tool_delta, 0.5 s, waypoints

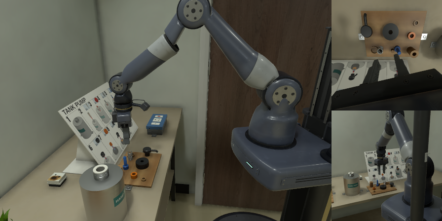R -163 409 751, 0 100 0, 14 0 -99, 38. Base. Camera 532, -1 37 93, 100 2 0

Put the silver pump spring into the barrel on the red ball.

R506478539500500500500 B500500500
